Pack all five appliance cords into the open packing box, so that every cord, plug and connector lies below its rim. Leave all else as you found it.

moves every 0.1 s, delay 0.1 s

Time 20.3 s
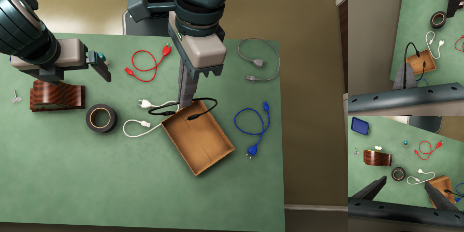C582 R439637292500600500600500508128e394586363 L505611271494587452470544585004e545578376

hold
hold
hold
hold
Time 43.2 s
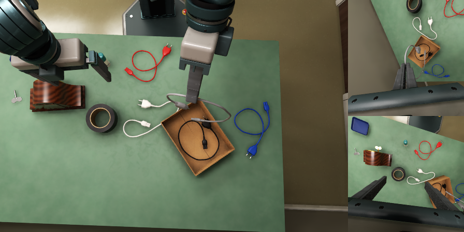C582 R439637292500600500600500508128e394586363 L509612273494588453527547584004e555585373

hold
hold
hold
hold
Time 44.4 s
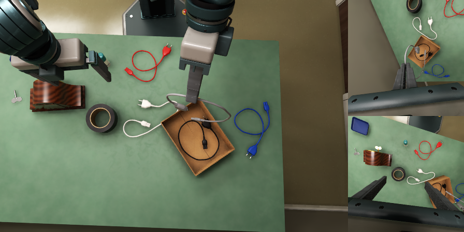C582 R439637292500600500600500508128e394586363 L509612273494588453527547584004e555585373

hold
L500509502501500500500
L500521502502500499500
L501538502503501499500
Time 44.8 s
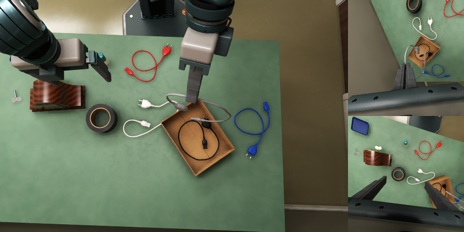C582 R439637293500600500600500508128e394586363 L509614274495588453527546584004e556586372

L501552502505501499500
L502562502506501499500e513525488
L502567500507502499500e509528486
L506568494506508496500
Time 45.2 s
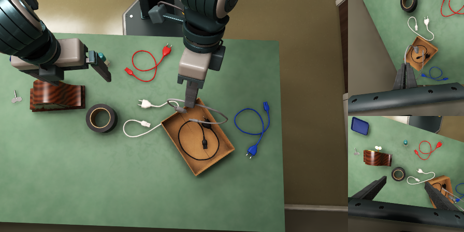C582 R439637292500600500600500508128e394586363 L509631273495591458529541586004e560592369

L510566486505515494500
L515563479504522491500
L518561473503527489500
L517561473502531487500
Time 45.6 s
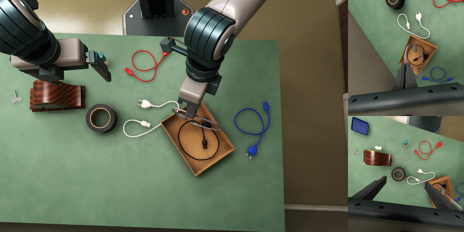C582 R439637292500600500600500508128e394586363 L513652268495593464548534581004e561603364

L515563475502534487500
L512565481502536486500
L508567486502537487500
L503566493502536487500
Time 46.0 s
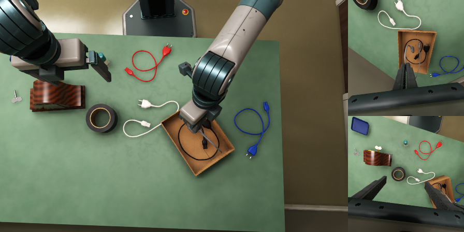C582 R439637292500600500600500508128e394586364 L517671260496595468578523558004e558616358

L499563500502535488500
L495559506502533489500
L492556511502532490500
L490553515502530491500
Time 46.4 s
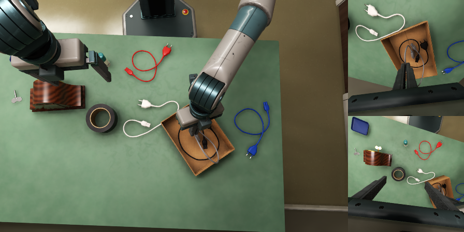C582 R439637292500600500600500508128e394586364 L516691260497596472596511527004e558626356

L487550518503529492500
L485547521503528492500
L483544520503526493500
L482538513502521494500
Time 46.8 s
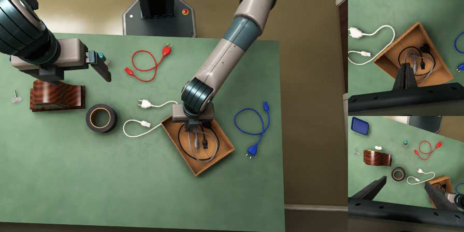C582 R439637292500600500600500508128e394586364 L512706266497597475600502497004e559633355

L483532504502516496500
L485524493
L487516487501505499533
L487509489
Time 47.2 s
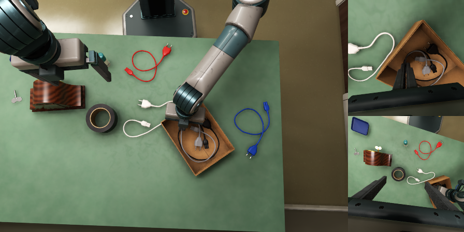C582 R439637292500600500600500508128e394586363 L507715265497598478599499483004e553639353

L488503495
L491501500
hold
hold
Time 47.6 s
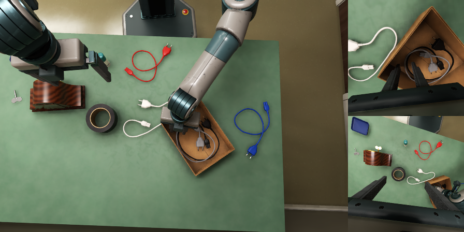C582 R439637292500600500600500508128e394586364 L503716263497598478598499482037e548640352

hold
hold
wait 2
R490499504 L500487502
R478499506 L500475502
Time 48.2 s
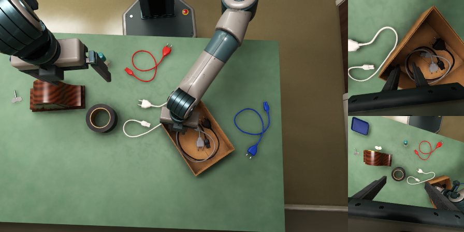C582 R438637292500600500600500508128e393586364 L503716263497598478598499482037e548640352

R460499510 L500456501
R446499513 L499444502500499500500
R435499516e452503517 L492439501500496501500
R431498517e451504520 L485444502501490503500
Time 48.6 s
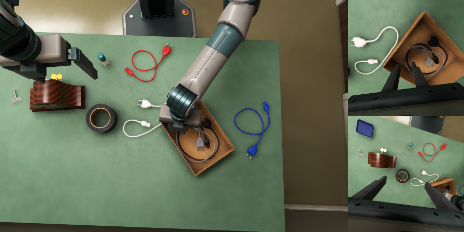C582 R424637295500600500600500508128e381586368 L503702263497597478599499483037e547633353

R432499516e454505520 L482458502503479507500
R438499515e460507518 L482473502504468511500
R451499512e470506513 L484487502505460514500e480497499
R466499509 L484493502504456516500
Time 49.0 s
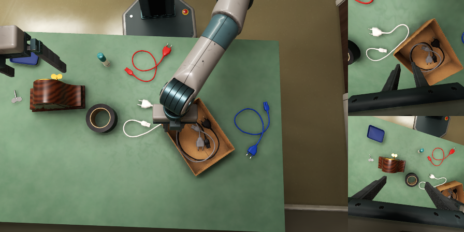C582 R404637300500600500600500508128e366587375 L497691263494598480599508511037e541628353

R482499506 L483496501504454517500
L482497501505454517500
L479499501506454518500
L477500501507454518497
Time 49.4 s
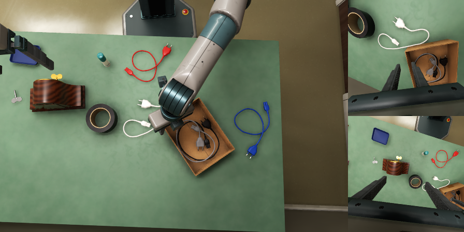C582 R400637301500600500600500508128e363587376 L492690263486597480580523556037e539628353

L476501501507454518500
L476501500507453518500
L477501500508453517500
L479502500509453517500
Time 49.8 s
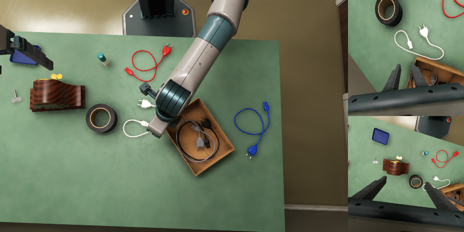C582 R399637301500600500600500508128e363587376 L484691263479595479538528588034e539629353

L480503500510454516500
L482504499510454516500
L483504499509454516500
L485504499508453516497
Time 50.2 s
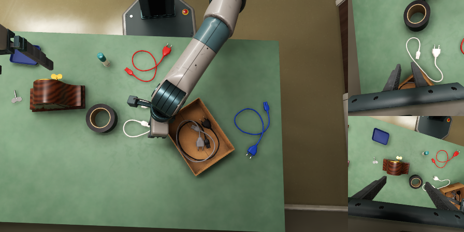C582 R399637301500600500600500508128e363587376 L478692262473594477487520597034e537630353

R501498502 L487504499507453516497
L488505499506454516500e507497501
L486510500506458515500
L482517500505465512500
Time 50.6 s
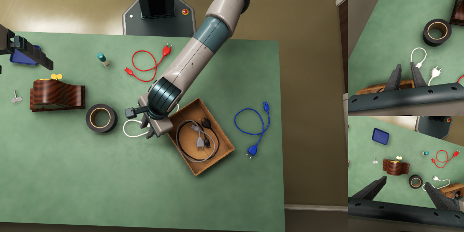C582 R399637301500600500600500508128e363588376 L473694261471591470441508580031e540629353

L481530500504476509500
L481540500
L487543501
L493537501
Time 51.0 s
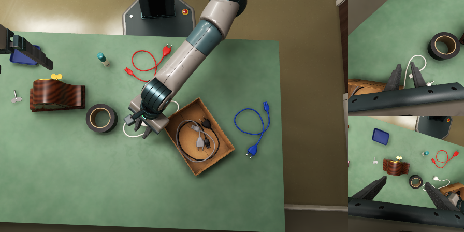C582 R399637301500600500600500508128e363588376 L467705261471590468425500566031e537634352

L498524501499500500500
hold
hold
hold
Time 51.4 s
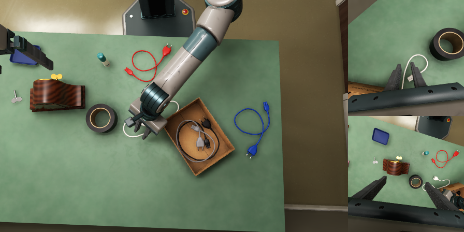C582 R399637301500600500600500508128e363588376 L467711261471590467425500566031e536638352

hold
R501499501
hold
R502498502
hold
L502498502
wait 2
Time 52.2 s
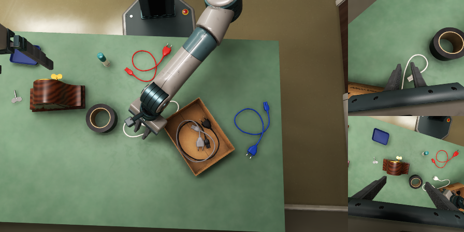C582 R399637301500600500600500508128e363588376 L467711261471590467425500566031e536638352

hold
hold
L504506502500499500500
L507514502500498500500
L508521502
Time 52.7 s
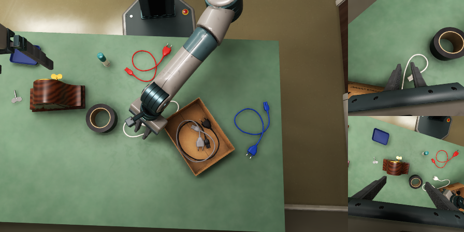C582 R399637301500600500600500508128e363587376 L467713261471590467425500566031e537639352

L507523502500498500500
L504519502
L503515502
L502509502
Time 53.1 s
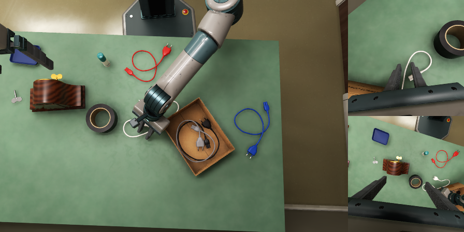C582 R400637301500600500600500508128e363587376 L469719261472590467424500565031e537642352

L501505502
hold
hold
hold
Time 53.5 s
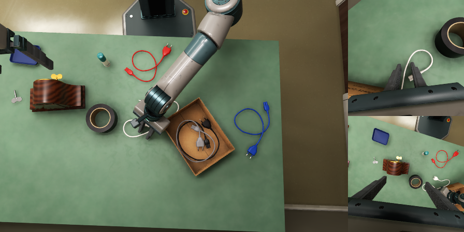C582 R399637301500600500600500508128e363588376 L469721261472590467424500564031e537643352

L501499502500500500469
hold
hold
hold
hold
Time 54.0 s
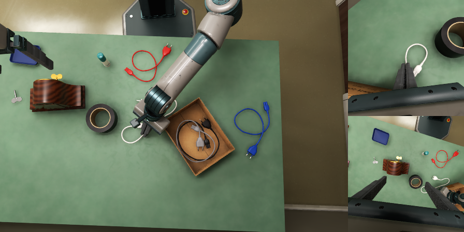C582 R399637301500600500600500508128e363588376 L469721261472590467424500565003e537643352

hold
L501495501
L501491502
L501483502499499501500
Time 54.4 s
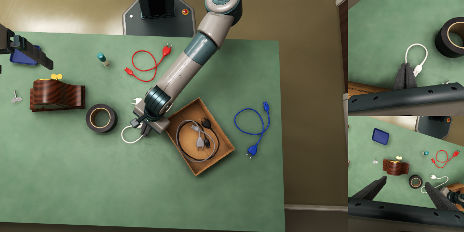C582 R399637301500600500600500508128e363588376 L469721261472590467424500565003e537643352

L501476503499498501500
L501467503499497501500
L501459503499497501500
L501448504499497502500
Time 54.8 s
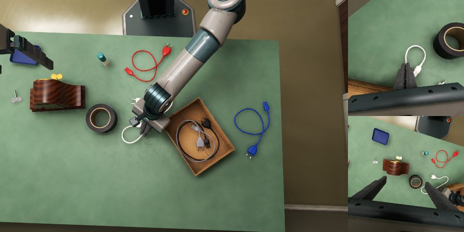C582 R400637301500600500600500508128e363587376 L469714261472590465422500563003e540637352

L501439504499496502500
L501429505498496502500
L501421505498495502500
L501415504497491503500
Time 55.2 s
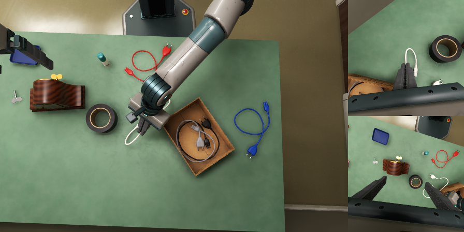C582 R400637301500600500600500508128e363588376 L469696262472588463420500560003e542625354

L500410504495486505500e501448514
L500407503494484506500e500446517
L501406503494483507500
L504408502494483507500
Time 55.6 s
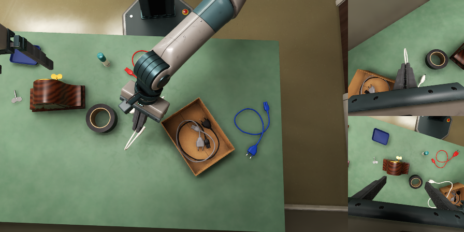C582 R399637301500600500600500508128e363587376 L469669262473585455413498549003e543608359

L507412500494483506500
L513419496494483506500
L518426493494484506500
L526435489494484506500
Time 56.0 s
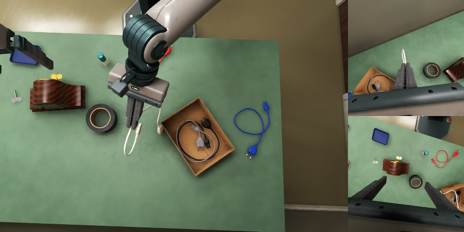C582 R399637301500600500600500508128e363587376 L471642262477580445406494532003e542596364

L534444485494484506500
L543454480493483506500
L550463476493483507500
L556472472493482507500
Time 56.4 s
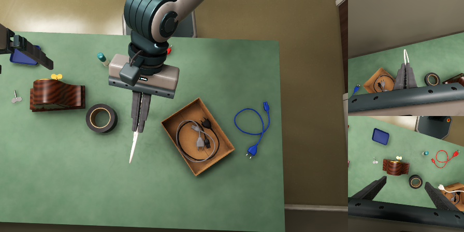C582 R399637301500600500600500508128e363587376 L481626257482575437402490516003e544591367

L559481471494483507500
L560489471494484506500
L557494472494486505500
L552497475495487504500
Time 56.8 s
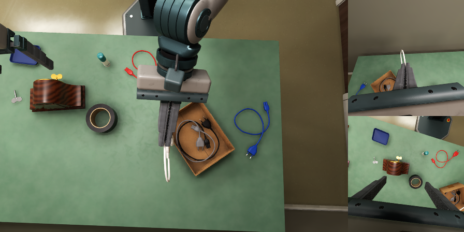C582 R400637301500600500600500508128e363587376 L498620247488570430401483500003e549592367

L546498478496489503500
L538499482497491503500
L531499486497493502500
L523499491498495502500
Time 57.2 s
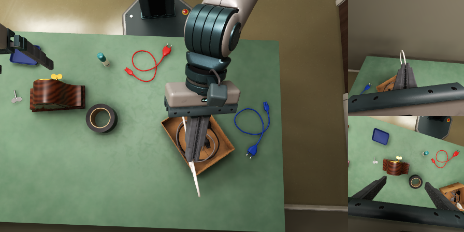C582 R400637301500600500600500508128e363587376 L512620240494567426403479489003e550594366

L516499495498496501500
L510499498
hold
hold
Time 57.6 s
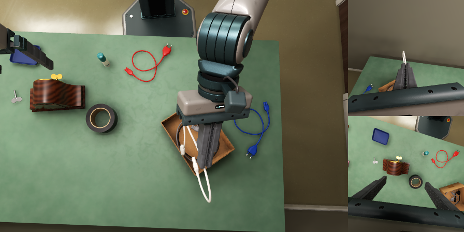C582 R400637301500600500600500508128e363587376 L516620237496566425404478486003e551595365

hold
hold
hold
hold
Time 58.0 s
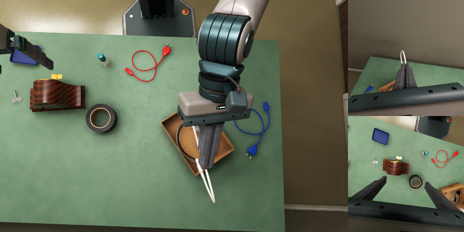C582 R399637301500600500600500508128e363587376 L517620237496565425404478485003e551595365

hold
hold
hold
hold
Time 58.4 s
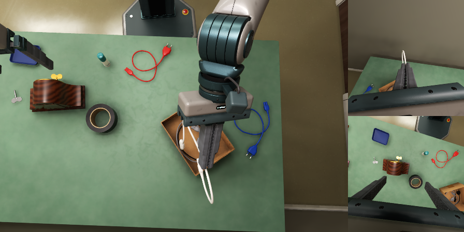C582 R399637301500600500600500508128e363587376 L517620237496565425404478485003e551595365

hold
hold
hold
hold
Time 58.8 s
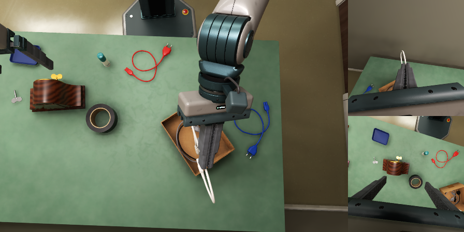C582 R400637301500600500600500508128e363587376 L517620237496565425404478485003e551595365

hold
hold
hold
hold
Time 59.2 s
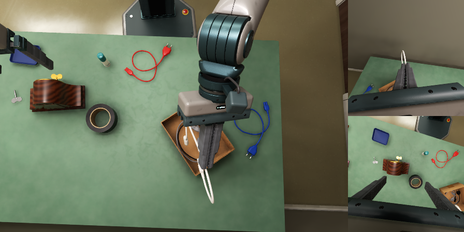C582 R400637301500600500600500508128e363587376 L517620237496566425404478485003e551595365

hold
hold
hold
hold
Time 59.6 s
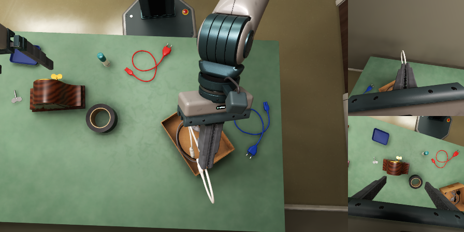C582 R400637301500600500600500508128e363587376 L517620237496565425404478485003e551595365

hold
hold
hold
hold
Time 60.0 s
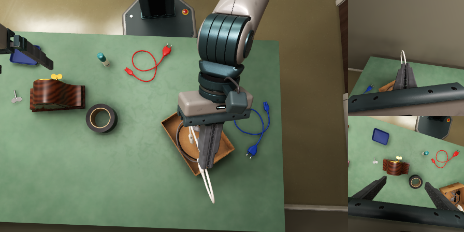C582 R400637301500600500600500508128e363587376 L517620237496566425404478485003e551595365

hold
hold
hold
hold
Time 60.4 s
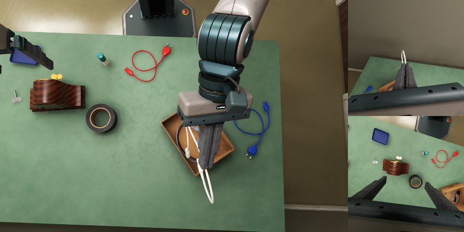C582 R400637301500600500600500508128e363587376 L517620237496565425404478485003e551595365

hold
hold
hold
hold
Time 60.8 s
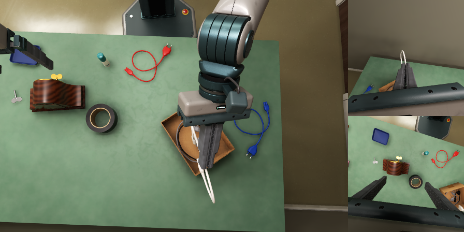C582 R400637301500600500600500508128e363587376 L517620237496566425404478485003e551595365

hold
hold
hold
hold
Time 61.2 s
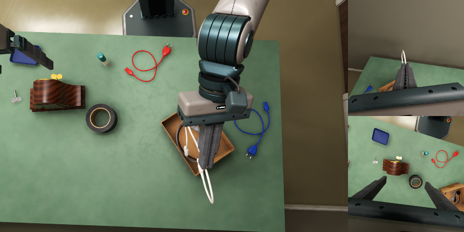C582 R400637301500600500600500508128e363587376 L517620237496565425404478485003e551595365

hold
hold
hold
hold
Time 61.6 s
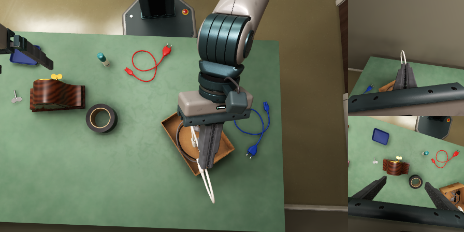C582 R400637301500600500600500508128e363587376 L517620237496565425404478485003e551595365

hold
hold
hold
hold
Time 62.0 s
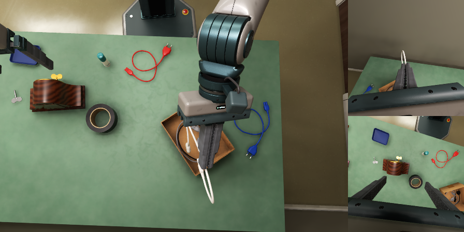C582 R400637301500600500600500508128e363587376 L517620237496565425404478485003e551595365

hold
hold
hold
hold
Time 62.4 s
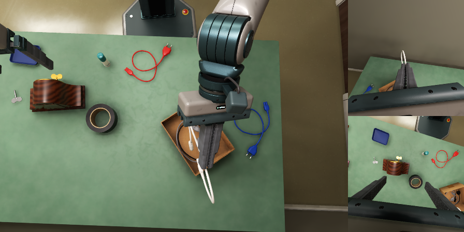C582 R400637301500600500600500508128e363587376 L517620237496565425404478485003e551595365

hold
hold
hold
hold
